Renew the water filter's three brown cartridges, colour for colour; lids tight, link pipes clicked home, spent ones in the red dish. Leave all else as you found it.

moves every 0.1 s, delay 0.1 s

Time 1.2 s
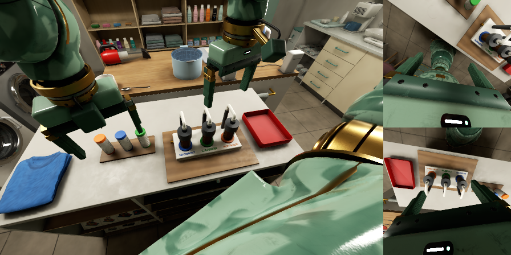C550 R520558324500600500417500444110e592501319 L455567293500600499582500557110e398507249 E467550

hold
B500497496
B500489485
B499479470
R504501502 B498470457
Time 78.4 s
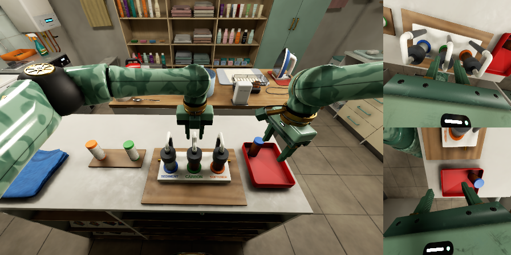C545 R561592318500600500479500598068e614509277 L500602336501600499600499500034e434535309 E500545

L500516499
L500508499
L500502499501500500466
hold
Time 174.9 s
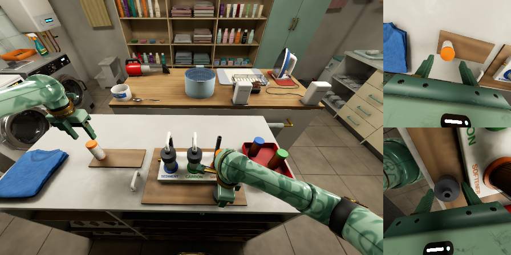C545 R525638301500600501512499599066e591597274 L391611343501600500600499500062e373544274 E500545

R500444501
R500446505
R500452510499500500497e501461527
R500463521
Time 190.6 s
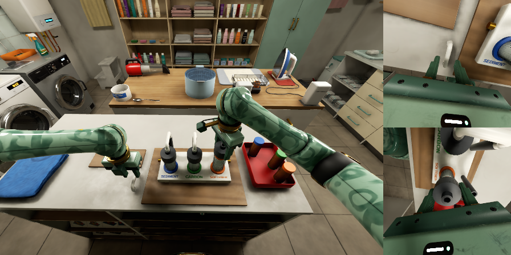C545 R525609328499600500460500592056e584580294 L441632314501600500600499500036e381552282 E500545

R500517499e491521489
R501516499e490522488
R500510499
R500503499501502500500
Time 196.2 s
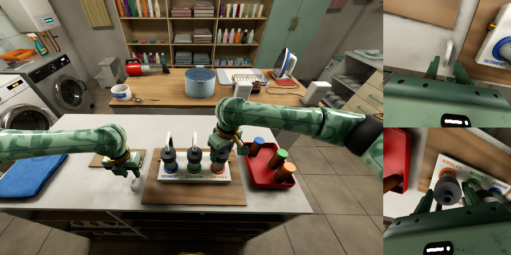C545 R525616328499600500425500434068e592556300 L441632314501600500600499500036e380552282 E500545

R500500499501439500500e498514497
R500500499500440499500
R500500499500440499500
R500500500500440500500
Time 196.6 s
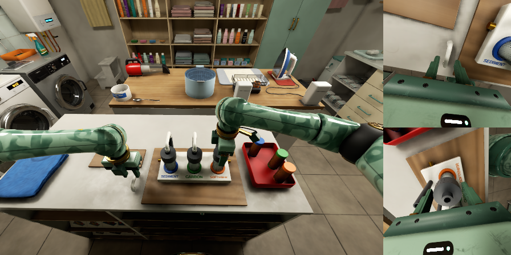C545 R525616328499600500502500400068e592561299 L441632314501600500600499500036e380552282 E500545

R500500500500440500500e498513496
R500500499500440500500
R500500499500440500500
R500500500500440500500
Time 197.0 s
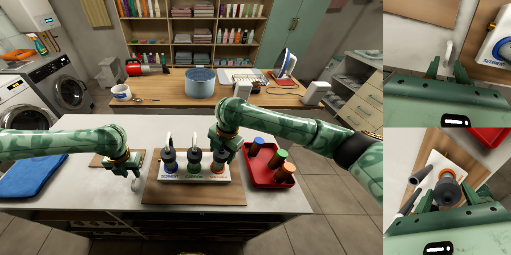C545 R525616328499600500578501438068e591566298 L441632314501600500600499500036e380552282 E500545

R500500500500440500500e496514496
R500499499500440500500
R500500499500440500500
R500500500500440500500
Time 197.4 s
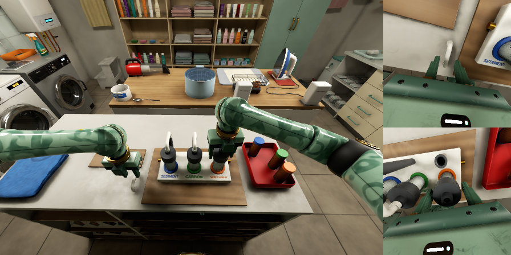C545 R525616328499600500598501521068e590571296 L441632314501600500600499500036e380552282 E500545

R500500500500440500500e494514495
R500499499500440500500
R500500499500440500500
R500500499500442500500e493513495
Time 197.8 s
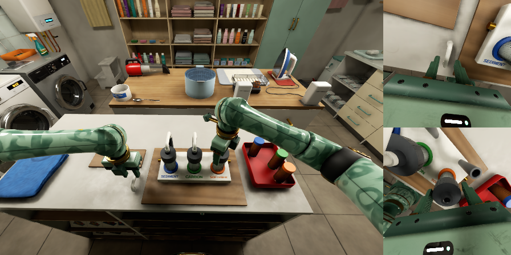C545 R525616328499600500547500588068e588577294 L441632314501600500600499500036e380552282 E500545

R500500500500448500500
R500500499500458500500
R500500499500475499500
R500499500500491499460
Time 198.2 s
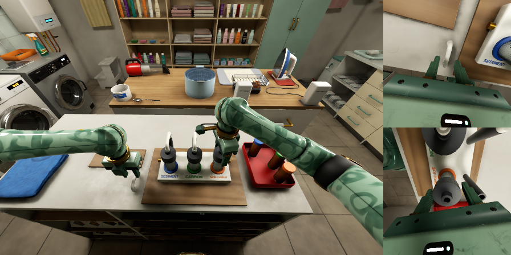C545 R525616328499600500474499597068e586581292 L441632314501600500600499500036e381552282 E500545

R500499500500499500460
R500499500500500500460
R500499500500500500490
R500500500500503500490
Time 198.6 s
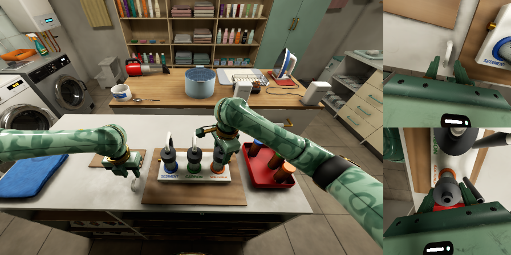C545 R525616328500600500466500594056e585581292 L441632314501600500600499500036e381552282 E500545

R500500500500516500490
R500500500501532500500e504496502
R500500500501546500500
R500500500501554500500
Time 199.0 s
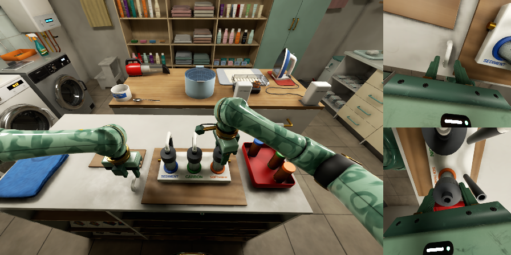C545 R525616328500600500488500599056e586580293 L441632314501600500600499500036e380552282 E500545

R500500500501557500500
R500500500501558500500e505490503
R500500500501559500500
R500500500501559500500
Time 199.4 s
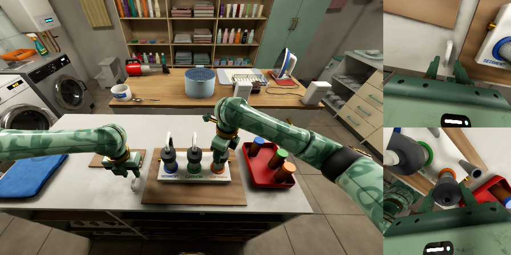C545 R525616328499600500564501577056e588575295 L441632314501600500600499500036e380552282 E500545

R500500500501558499500
R501500500501558499500e503490503
R501500500501558499500
R501499500501559499500
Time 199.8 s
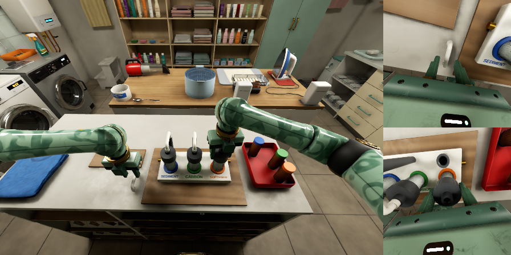C545 R525617328499600500600501504056e590570296 L441632314501600500600499500036e380552282 E500545

R500499500501558499500
R500499500500558499500
R500499500500559500500
R500499500500559500500e501491503
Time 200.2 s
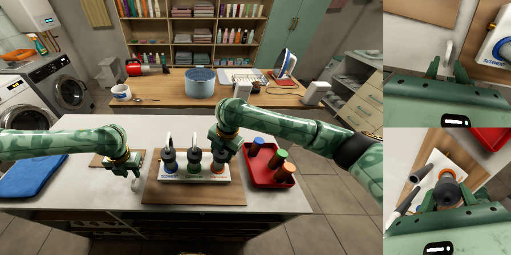C545 R525617328499600500568501427056e591565298 L441632314501600500600499500036e380552282 E500545

R500499500500559500500
R500499500500558500500
R500499500500558500500
R500499500500558500500
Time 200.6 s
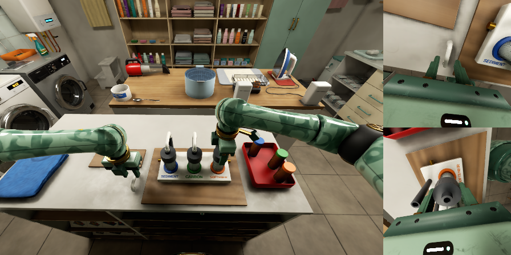C545 R525617328499600500490500401056e592561299 L441632314501600500600499500036e380552282 E500545

R500499500500559500500
R500499501500559500500
R500499501500558500500e500492502
R500499501501559500500
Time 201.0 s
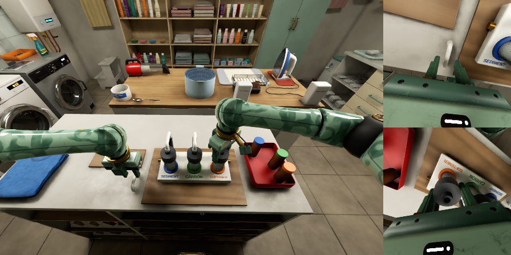C545 R525617328499600500419500441056e592556300 L441632314501600500600499500036e380552282 E500545

R500499501501559500500
R500499501501558500500
R501499501501558500500
R501499501501558500500
